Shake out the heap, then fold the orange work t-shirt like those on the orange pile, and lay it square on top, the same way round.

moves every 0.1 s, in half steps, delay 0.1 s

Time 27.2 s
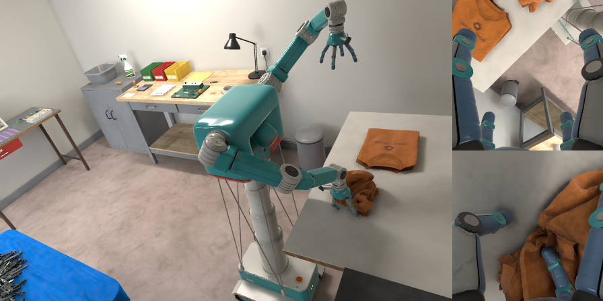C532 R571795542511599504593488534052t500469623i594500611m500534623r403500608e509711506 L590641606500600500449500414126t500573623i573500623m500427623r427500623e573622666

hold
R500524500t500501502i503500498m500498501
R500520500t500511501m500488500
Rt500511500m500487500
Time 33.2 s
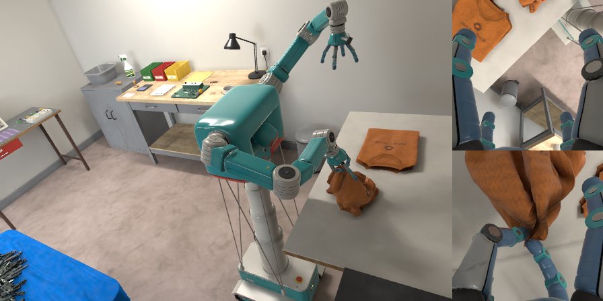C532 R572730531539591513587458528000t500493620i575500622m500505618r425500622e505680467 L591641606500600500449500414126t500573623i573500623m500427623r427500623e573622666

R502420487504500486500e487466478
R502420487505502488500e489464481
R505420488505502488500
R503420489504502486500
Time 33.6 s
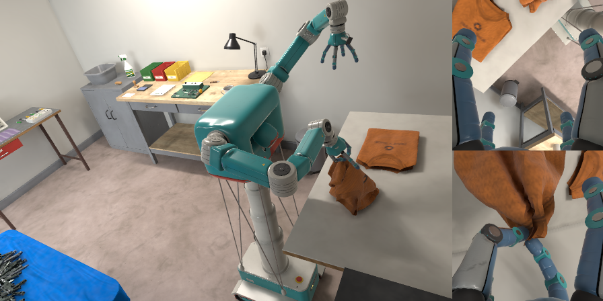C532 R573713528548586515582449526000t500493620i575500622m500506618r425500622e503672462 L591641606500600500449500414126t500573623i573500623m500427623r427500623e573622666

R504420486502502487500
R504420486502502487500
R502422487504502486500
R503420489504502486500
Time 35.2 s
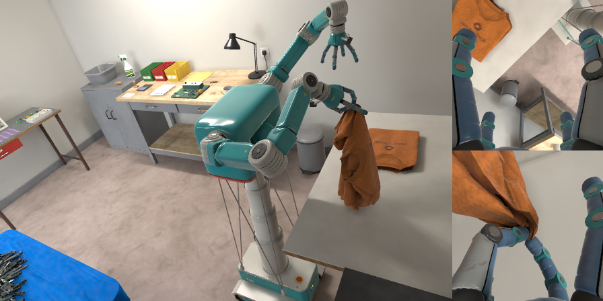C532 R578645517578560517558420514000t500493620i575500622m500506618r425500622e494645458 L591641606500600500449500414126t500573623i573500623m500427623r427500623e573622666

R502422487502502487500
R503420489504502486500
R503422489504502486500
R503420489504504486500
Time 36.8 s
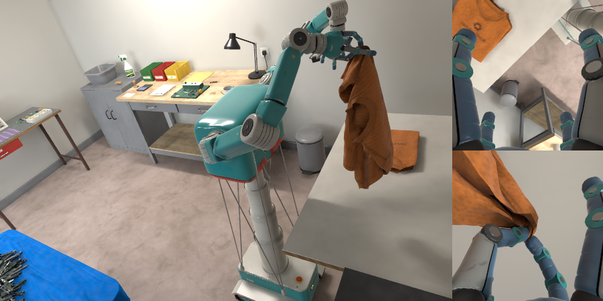C532 R582596509593534516534406505000t500493620i575500622m500506619r425500622e493627466 L591641606500600500449500414126t500573623i573500623m500427623r427500623e573622666

E500468
E500435
E500404
E500384
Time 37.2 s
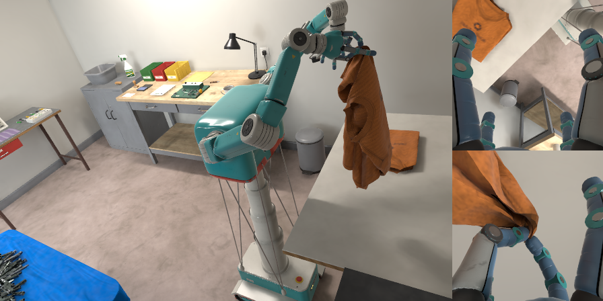C532 R582596509593534516533406505000t500493620i575500622m500506619r425500622e493628466 L591641606500600500449500414126t500573623i573500623m500427623r427500623e573622666

E500381
E500396
E500429
hold
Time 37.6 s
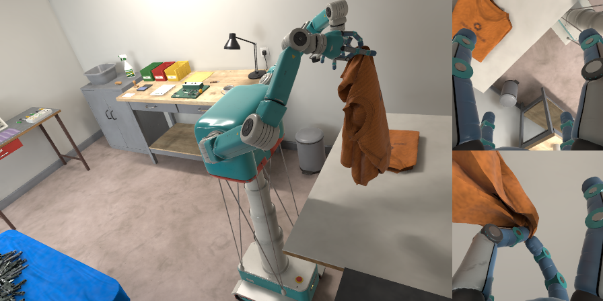C532 R582596509593534516533406505000t500493620i575500622m500506619r425500622e492628466 L591641606500600500449500414126t500573623i573500623m500427623r427500623e573622666

hold
hold
hold
hold
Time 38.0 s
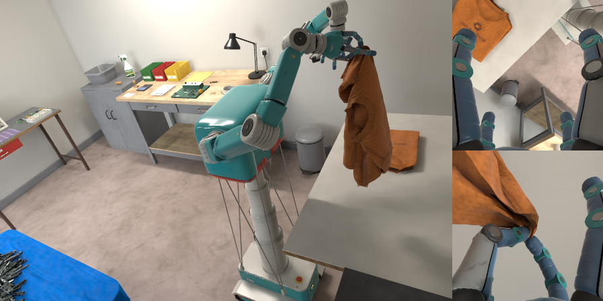C532 R582596509593534516534406505000t500493620i575500622m500506619r425500622e492628466 L591641606500600500449500414126t500573623i573500623m500427623r427500623e573622666

hold
hold
hold
hold
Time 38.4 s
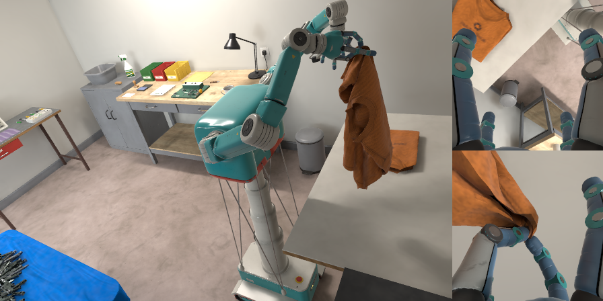C532 R582596509593534516534406505000t500493620i575500622m500506619r425500622e492628466 L591641606500600500449500414126t500573623i573500623m500427623r427500623e573622666

hold
hold
hold
hold
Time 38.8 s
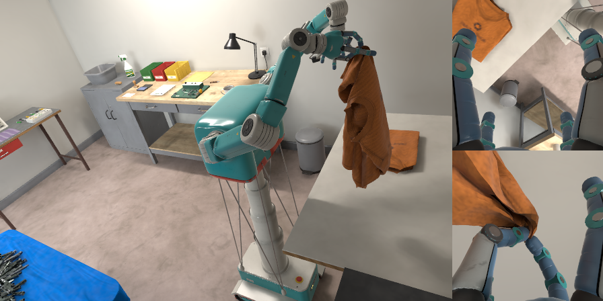C532 R582596509593534516534406505000t500493620i575500622m500506619r425500622e492628466 L591641606500600500449500414126t500573623i573500623m500427623r427500623e573622666

hold
hold
hold
hold
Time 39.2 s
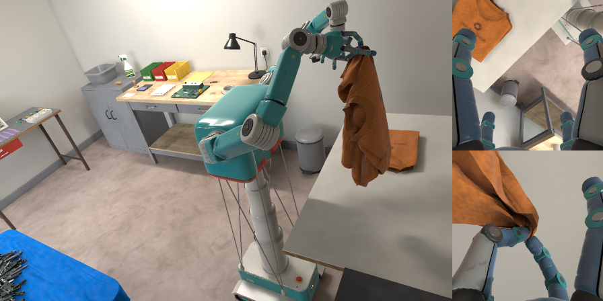C532 R582596509593534516534406505000t500493620i575500622m500506619r425500622e492628466 L591641606500600500449500414126t500573623i573500623m500427623r427500623e573622666

hold
hold
hold
hold
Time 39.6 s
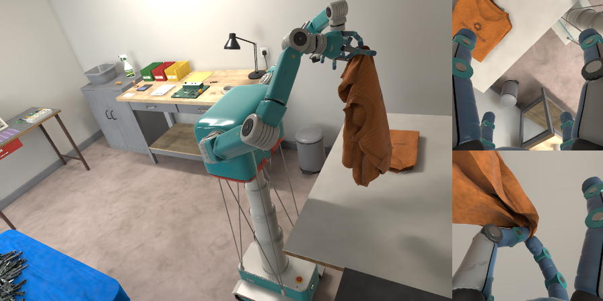C532 R582596509593534516534406505000t500493620i575500622m500506619r425500622e493628466 L591641606500600500449500414126t500573623i573500623m500427623r427500623e573622666

hold
hold
hold
hold
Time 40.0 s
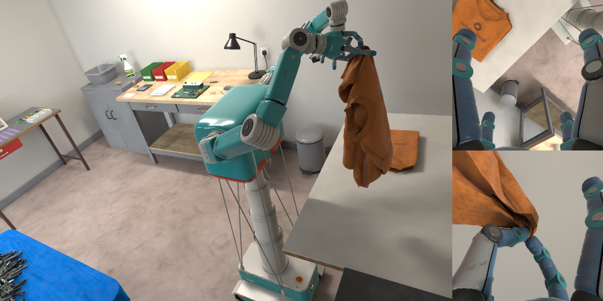C532 R582596509593534516534406505000t500493620i575500622m500506619r425500622e492628466 L591641606500600500449500414126t500573623i573500623m500427623r427500623e573622666

hold
hold
hold
hold
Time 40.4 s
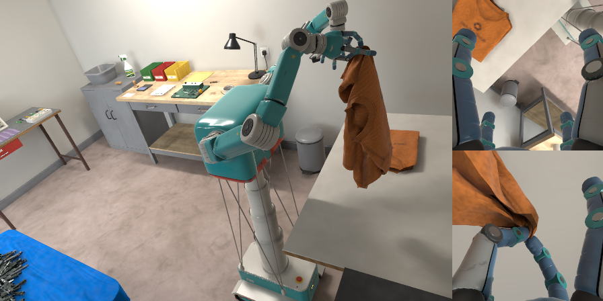C532 R582596509593534516534406505000t500493620i575500622m500506619r425500622e492628466 L591641606500600500449500414126t500573623i573500623m500427623r427500623e573622666

hold
hold
hold
hold
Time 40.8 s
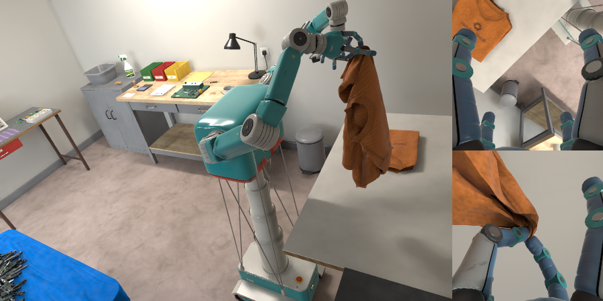C532 R582596509593534516534406505000t500493620i575500622m500506619r425500622e492628466 L591641606500600500449500414126t500573623i573500623m500427623r427500623e573622666

hold
hold
hold
hold
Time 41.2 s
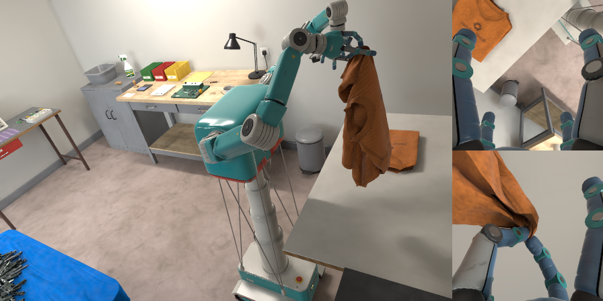C532 R582596509593534516534406505000t500493620i575500622m500506619r425500622e492628466 L591641606500600500449500414126t500573623i573500623m500427623r427500623e573622666

hold
hold
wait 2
R493502500488492503500
R490508499474484506500
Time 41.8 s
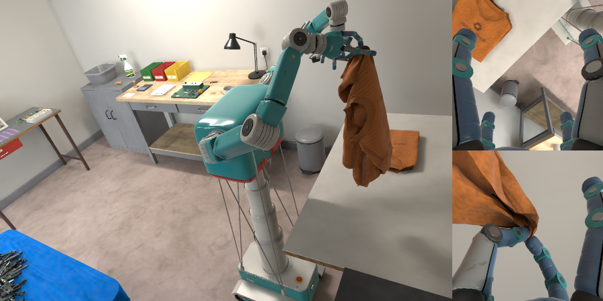C532 R582596509592535517534406510000t500493620i575500622m500506619r425500622e492627466 L591641606500600500449500414126t500573623i573500623m500427623r427500623e573622666

R487510498467482508500
R488508500469482507500
R488508500469482507500
R487508501468480509500
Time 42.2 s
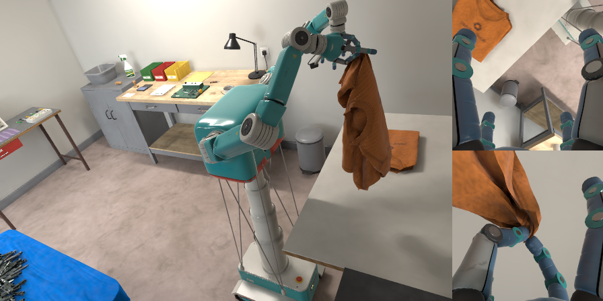C532 R580599508587545520536414536000t500493620i575500622m500506619r425500622e492627467 L591641606500600500449500414126t500573623i573500623m500427623r427500623e573622666

R488508500468482509500
R488508500469482507500
R491508501469482507500
R491506501468480509500
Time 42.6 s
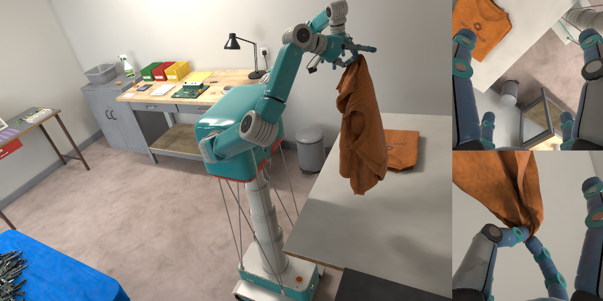C532 R578602508582553520534426557000t500493620i575500622m500506619r425500622e492625468 L591641606500600500449500414126t500573623i573500623m500427623r427500623e573622666

R491506501468482509500
R491506501469482507500
R490506499469482507500
R492504498470482508500
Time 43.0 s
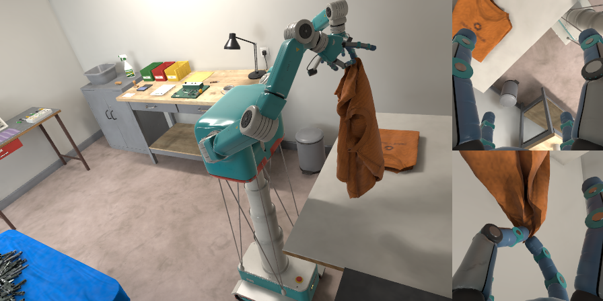C532 R576604508575564517528446579000t500493620i575500622m500505618r425500622e493622471 L591641606500600500449500414126t500573623i573500623m500427623r427500623e573622666

R495504499468482509500
R496504500469480507500
R495504499472476503500
R495504496475472501500
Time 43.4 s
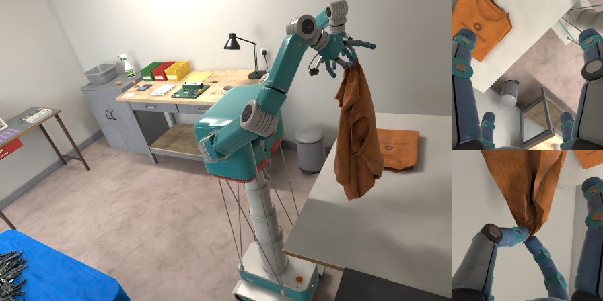C532 R575606507569571513516467593000t500493620i575500622m500505618r425500622e494620474 L591641606500600500449500414126t500573623i573500623m500427623r427500623e573622666

R495504496477472500500
R496504498476470498500
R497504499476470498500e498498497
R496502498477470500500
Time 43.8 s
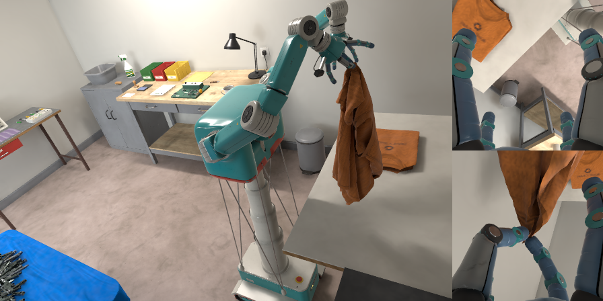C532 R575608506566573515495484599000t500493620i575500622m500505618r425500622e494620474 L591641606500600500449500414126t500573623i573500623m500427623r427500623e573622666

R494502497477470500500
R495502499477470500500
R496504498477470500500
R497502499477470497500
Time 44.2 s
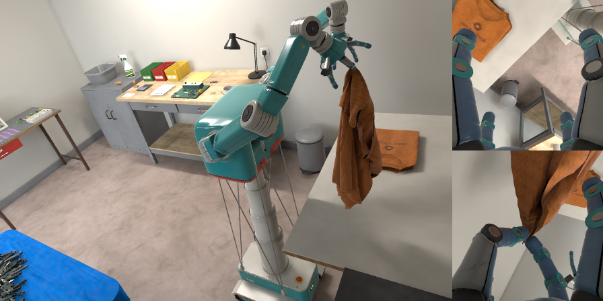C532 R574609505563576517472501596000t500493620i575500622m500505618r425500622e495620475 L591641606500600500449500414126t500573623i573500623m500427623r427500623e573622666

R496502498477470497500
R496502498477470500500
R496502498477470500500
R496502500476470498500
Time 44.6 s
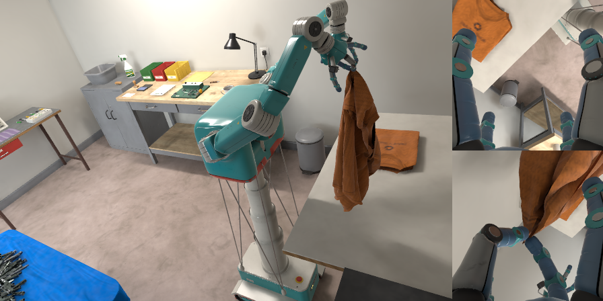C532 R574610505559578518451517586000t500493620i575500622m500505618r425500622e496621476 L591641606500600500449500414126t500573623i573500623m500427623r427500623e573622666

R495502499476470498500
R496502498477470500500
R496500498477470500500
R497500499477470500500
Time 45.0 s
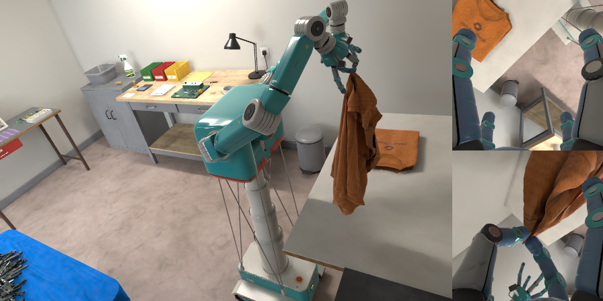C532 R573612504556581517434531568000t500493620i575500622m500505618r425500622e496620477 L591641606500600500449500414126t500573623i573500623m500427623r427500623e573622666

R496500500476470498500
R496500500476470498500
R495500499477470500500
R497500499477472500500
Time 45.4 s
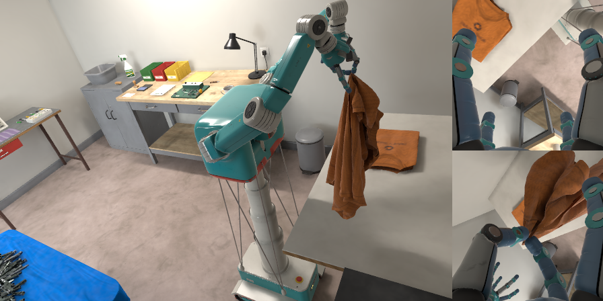C532 R573612504553583515422541548000t500493621i575500622m500505618r425500622e497620478 L591641606500600500449500414126t500573623i573500623m500427623r427500623e573622666

R497500499478472499500
R497498499476470498500
R497498499476470498500
R496498500477470500500
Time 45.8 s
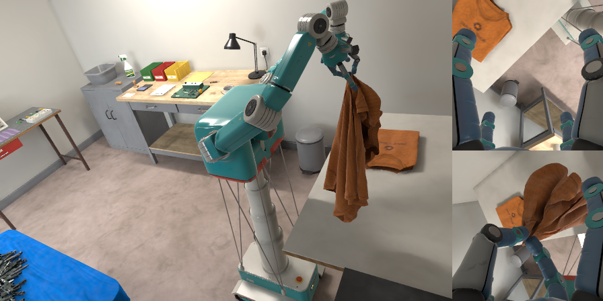C532 R573613503551586511414548518000t500493621i575500622m500505618r425500622e498619480 L591641606500600500449500414126t500573623i573500623m500427623r427500623e573622666

R496498500477470500500
R496496500478472499500
R498496501486482499500
R498496501
